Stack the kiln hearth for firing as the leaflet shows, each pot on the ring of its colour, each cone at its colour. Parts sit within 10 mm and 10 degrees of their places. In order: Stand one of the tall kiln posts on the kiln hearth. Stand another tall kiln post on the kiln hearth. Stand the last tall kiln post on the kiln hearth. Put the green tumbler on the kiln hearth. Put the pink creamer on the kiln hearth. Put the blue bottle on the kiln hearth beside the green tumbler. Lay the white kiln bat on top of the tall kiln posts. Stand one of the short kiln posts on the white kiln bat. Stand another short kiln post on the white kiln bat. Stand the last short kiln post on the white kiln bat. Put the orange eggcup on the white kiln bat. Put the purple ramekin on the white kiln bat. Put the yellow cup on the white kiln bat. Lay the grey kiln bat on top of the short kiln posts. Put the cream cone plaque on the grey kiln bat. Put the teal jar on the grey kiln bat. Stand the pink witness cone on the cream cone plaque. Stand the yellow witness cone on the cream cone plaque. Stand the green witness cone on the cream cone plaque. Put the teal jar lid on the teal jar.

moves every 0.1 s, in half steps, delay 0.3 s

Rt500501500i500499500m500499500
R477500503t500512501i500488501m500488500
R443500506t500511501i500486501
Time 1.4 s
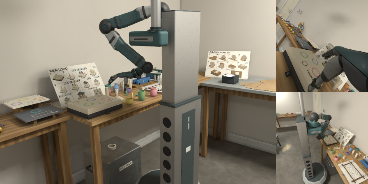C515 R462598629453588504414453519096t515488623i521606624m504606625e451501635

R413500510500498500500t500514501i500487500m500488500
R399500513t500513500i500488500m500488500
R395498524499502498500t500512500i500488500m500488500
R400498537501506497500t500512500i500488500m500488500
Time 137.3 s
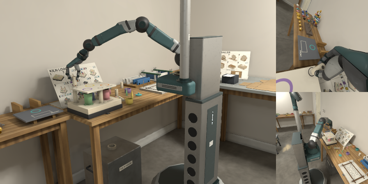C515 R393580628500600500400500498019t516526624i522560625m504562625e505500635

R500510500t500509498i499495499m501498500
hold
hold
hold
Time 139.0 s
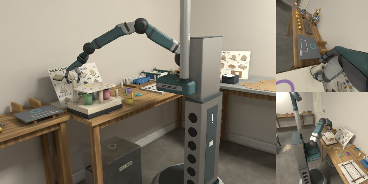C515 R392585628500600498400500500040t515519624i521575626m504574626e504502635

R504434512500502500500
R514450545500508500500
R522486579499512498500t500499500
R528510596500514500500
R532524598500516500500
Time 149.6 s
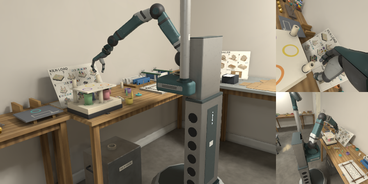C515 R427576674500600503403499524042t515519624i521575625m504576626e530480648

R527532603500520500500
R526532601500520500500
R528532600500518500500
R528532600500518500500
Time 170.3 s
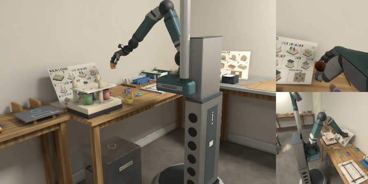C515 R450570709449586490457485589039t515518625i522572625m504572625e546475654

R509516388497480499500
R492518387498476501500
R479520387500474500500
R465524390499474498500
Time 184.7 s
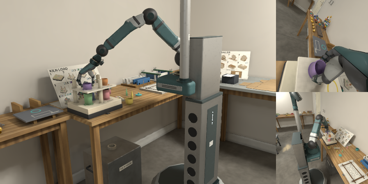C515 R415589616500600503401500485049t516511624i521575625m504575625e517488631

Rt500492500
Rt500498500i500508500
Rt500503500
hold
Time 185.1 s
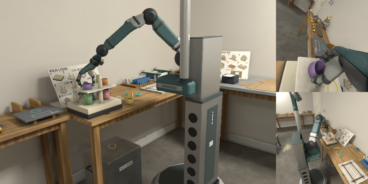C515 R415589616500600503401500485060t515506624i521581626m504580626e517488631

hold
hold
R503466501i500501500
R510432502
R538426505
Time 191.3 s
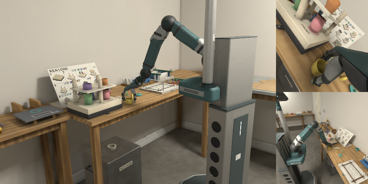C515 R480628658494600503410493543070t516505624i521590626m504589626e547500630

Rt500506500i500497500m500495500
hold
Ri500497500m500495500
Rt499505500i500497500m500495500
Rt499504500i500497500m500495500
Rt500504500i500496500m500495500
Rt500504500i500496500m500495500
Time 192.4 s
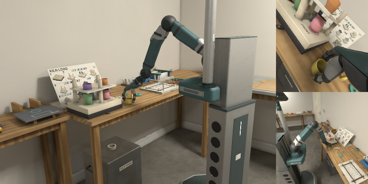C515 R480628658494600503410493543051t515514624i521583626m504579626e547500630

Ri500494500
Ri500499500
Rt500506499i500497499m500499500
Rt501510499i500496499m500497500
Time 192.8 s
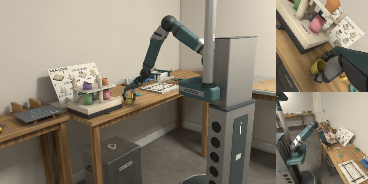C515 R480628658494600503410493543048t515514624i521577626m504577625e547500630

Rt501511499i500494499
Ri499493499m500496499
hold
hold
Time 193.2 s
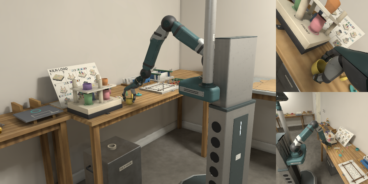C515 R480628658494600503410493543046t515515624i521576625m504577625e547500630

R500464500i500493499m500497500
R500428500
R500404500
R499398498
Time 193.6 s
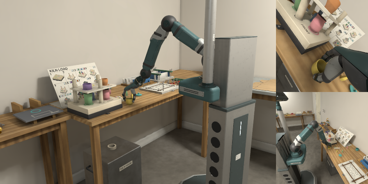C515 R480628658494600503410493543045t515516624i521576625m504576625e547500630

R492396493
R486398485500496500500
R477402476500494500500
R465408466500492500500
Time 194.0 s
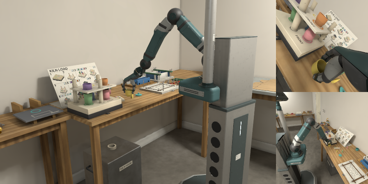C515 R479610658494600503410493543045t515516624i521575625m504576625e557488624

R452418462500490500500
R436428463500488500500
R422442465500488500500
R410454469500490500500
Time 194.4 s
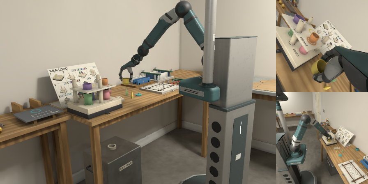C515 R474588653493600503408493539045t515516624i521575625m504576625e567480618

R404464474500490500500
R401472481500492500500
R398482484499494503500
R397490487499494503500
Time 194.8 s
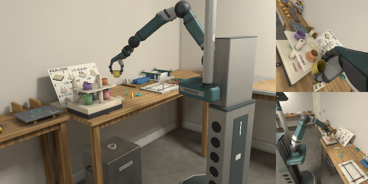C515 R458575646493600502405493531045t515516624i521575625m504576625e563481615

R396494490501494502500
R398502493501494502500
R412526495
R430550495501498502500
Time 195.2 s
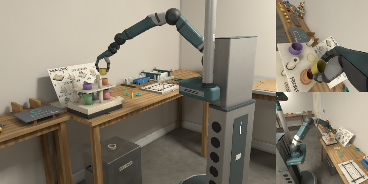C515 R436570643494600502404494526045t515516624i521575625m504576625e549492616

R461556497
R487550500
R499526503
R501508502501500502500
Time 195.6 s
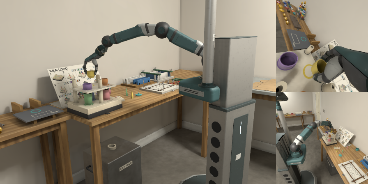C515 R417575641494600501403494523045t515516624i521575625m504576625e534511618

hold
hold
hold
R502510499502498499500
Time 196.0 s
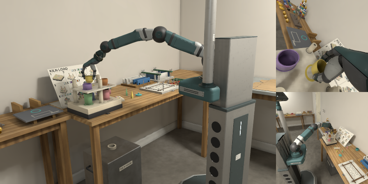C515 R415582641493600502403493522045t515516624i521575625m504576625e532515618

R501522497503494496500
R499524498503496496500t499509499m501496499
R500518500502498499500
R502510499
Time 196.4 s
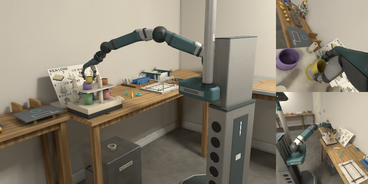C515 R415584641494600503402493521045t515516624i521575625m504576625e532515618

hold
hold
hold
Rt501505500i500497500m500498500
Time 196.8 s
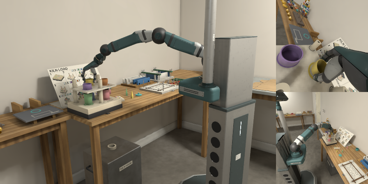C515 R415587641495600504402494519045t514515624i521575625m505576625e531517618

Rt500501500i500500501m500499500
Rt500498500i500502500m500502500
Rt500496500i500504500m500504500
Rt500490500i500512499m500511500
Rm500510500
Rt501495500
Ri499502500
hold
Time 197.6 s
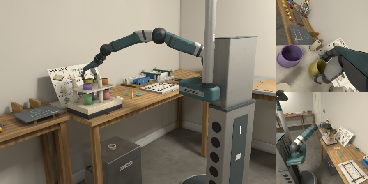C515 R415587641495600503402494519056t514510624i522581626m505581625e531517618

hold
hold
R500468500
R506440499
R533436495
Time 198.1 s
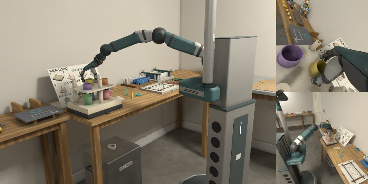C515 R415587641495600503402494519068t515505624i521588625m505588625e531517618

R559450488
R579468483
R589486482
R589492482
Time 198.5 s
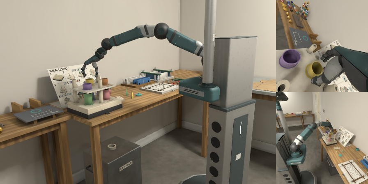C515 R420577640494600504402494519068t515505624i521588625m505588625e535510617

R583492483
R565496487
R545498491
R522500495
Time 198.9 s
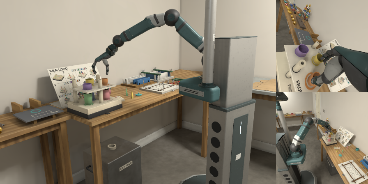C515 R438573636494600504402493519068t515505624i521588625m505588625e549492614

hold
R500500500
hold
hold
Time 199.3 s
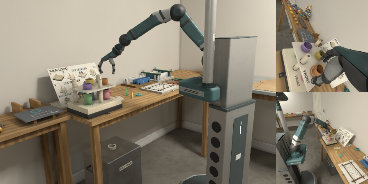C515 R447572634494600504402494520068t515505624i521588625m505588625e557485612

B500500504
B500500510
B500500518
B500500525
B500500532
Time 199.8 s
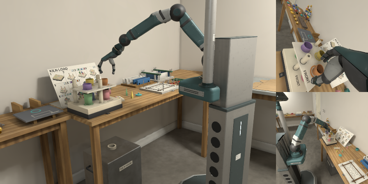C515 R447572634495600504402494519068t515505624i521588625m505588625e557485612

B500500538
R501500497 B500500545
B500500550
B500500556
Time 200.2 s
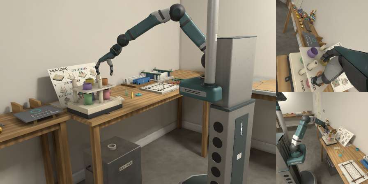C515 R444572621494600503401494512068t515505624i521588625m505588625e555485608

R500498500 B500500561
B500500566
B501500570
B501500573
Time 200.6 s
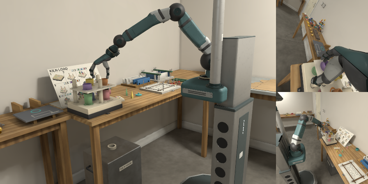C515 R441572595494600502400494497068t515505624i521588625m505588625e553485598

R500500500 B500500577
R501500497 B500500579
B500500580
B500500582
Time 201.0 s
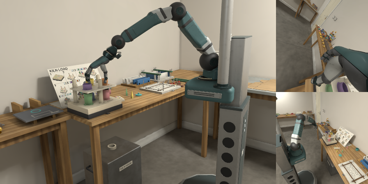C515 R443572558494600501403494476068t515505624i521588625m505588625e552485585

B500500583
B500500583
B500500582
B500500581
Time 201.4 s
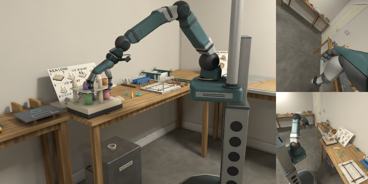C515 R456572517494600499412494453068t515505624i521588625m505588625e555485570

B501500580
B501500577
B500500573
B500500570
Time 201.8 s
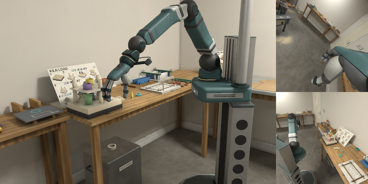C515 R479572479494600498427494432068t515505624i521588625m505588625e562485556

B500500565
R498500501 B500500561
B500500555
B500500550
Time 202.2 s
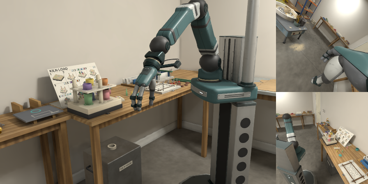C515 R508572451495600496444494417068t515505624i521588625m505588625e570485545

B500500544
B500500538
R499500503 B500500531
B500500524
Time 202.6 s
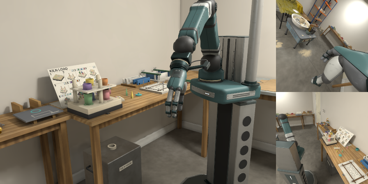C515 R533572435495600496459494409068t515505624i521588625m505588625e579485538

B500500517
R497500499 B500500510
hold
hold
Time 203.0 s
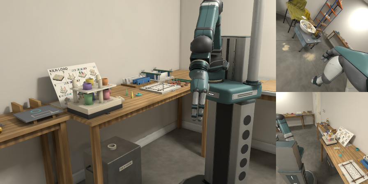C515 R548572428496600495468494405068t515505624i521588625m505588625e584485535

B500500500
B503500501
B511500502
B521500504
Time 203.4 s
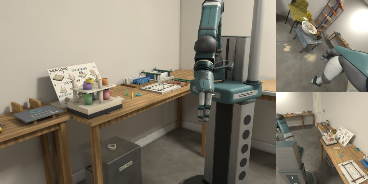C515 R551572427496600495470494405068t515505624i521588625m505588625e585485534

B531500506
B540500508
B547501510
B554501511
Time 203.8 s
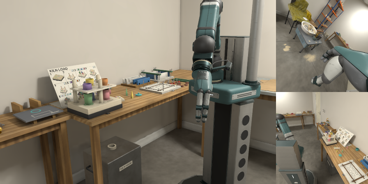C515 R548572424496600495470494405068t515505624i521588625m505588625e581485532

B560501510
B563501510
B566501511
B568501511
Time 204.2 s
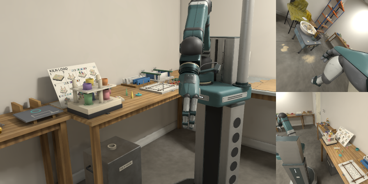C515 R535572413496600495473494404068t515505624i521588625m505588625e565485521

B567501511
B565501511
B561501510
B556500509
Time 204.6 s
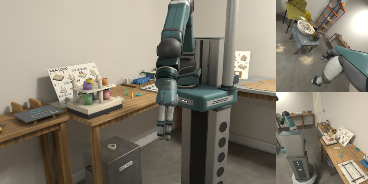C515 R516572396496600495476494403068t515505624i521588625m505588625e542485505

B550500508
B543500508
B535500507
B525500505
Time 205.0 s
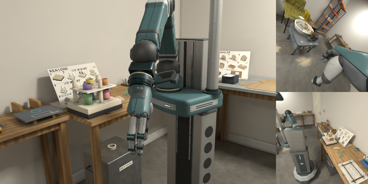C515 R498573379496600495479494402068t515505624i521588625m505588625e521485489

B515500503
B507500501
hold
hold
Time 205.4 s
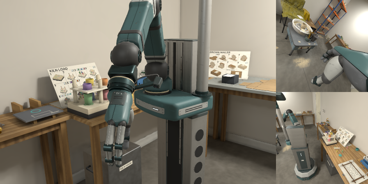C515 R488573369497600495481494402068t515505624i521588625m505588625e509485479

hold
Rt500499500i500503500m500495499
Rt500493501i498509501m500478490
Rt500487500i496512500m500463472
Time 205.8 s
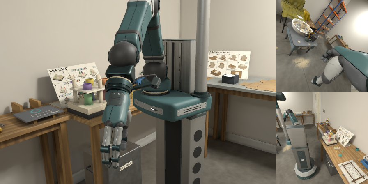C515 R487572368496600495482494402068t515505624i521588625m505588625e508485478

Rt500485498i495513498m501464460
Ri498509498m498480464
Rm500490476
Ri498503499
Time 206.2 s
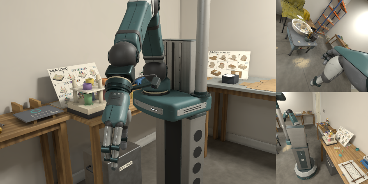C515 R487572368496600495482494402068t515498625i519597626m507564614e508485478

Rt500499500m501499495
hold
Ri499500500
R488502504498502501500t500515502i499491502
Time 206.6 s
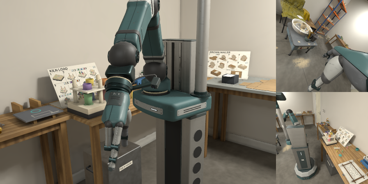C515 R487572368496600495482494402071t515488623i517605624m505544576e508485478

R454508510494508501500t500512502i499488502
R422514519490514503500t500513500i500488501
R405518525488518504500t500509500i500489500
R399520531487518505500t500510500i500490500
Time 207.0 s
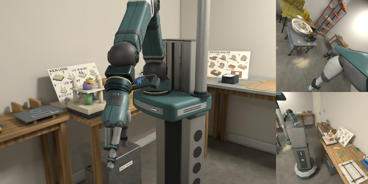C515 R486573368496600494481493402068t515491624i515604624m506543574e508485479

R397520536487520505500t500512500i500489500
R397520541487520505500t500510500i500489500
R399520544488520506500t500509500i500490500
R400520546488518506500t500501500i500497500
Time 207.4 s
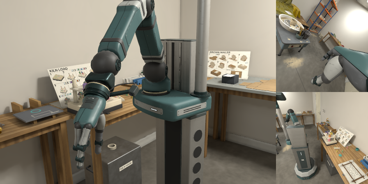C515 R467576373493599486470485406044t515506625i515587626m506543574e502485481

R400520550488518508500i500497500
R403520556488520508500t500503500i500498500
R406520558488520508500t500502499i500496499
R409520559488518508500t500502500i500499500
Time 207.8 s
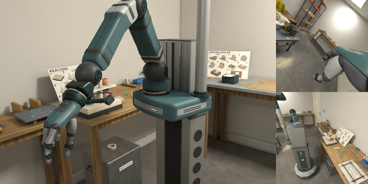C515 R446581382487597478457474414028t515517625i515576626m506543574e495485483

R411522563488520508500t500502500
R411522567489520510500
R414520570489520510500
R418520573489518510500i500499500
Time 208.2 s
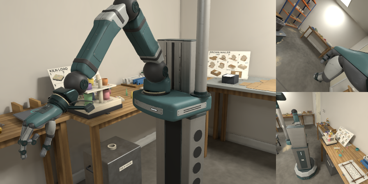C515 R425585393477593472447464423026t515518624i515573625m506543574e488487485

R420520576490518512500
R423522579490520512500
R426522580490520512500
R430520583490520512500
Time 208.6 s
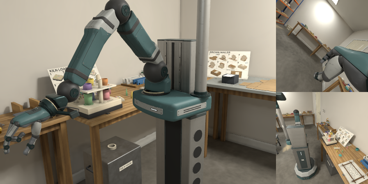C515 R407589408467589468439454435025t515519625i515575626m506543574e480490488

R431520586492520511500
R435522589492520511500
R438522590493520513500
R441522592493518513500
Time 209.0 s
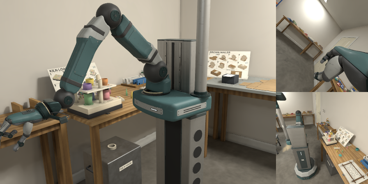C515 R390594425455583467435444448024t515520625i515574626m506543574e471494491

R445520595493518513500
R449520595493518513500
R452520596496518513500
R456522599496520513500
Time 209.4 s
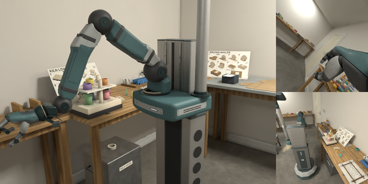C515 R377598444443577470434436461024t515520625i515574626m506543574e462499496

R459522601496520513500
R462522602496520513500
R465520603496520513500
R470520605496520513500
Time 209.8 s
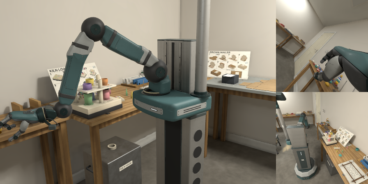C515 R366602465432569475436428474024t515520625i515574626m506543574e453506502

R474522605496518515500
R479522605498518514500
R482522606497518513500
R484520606498518514500
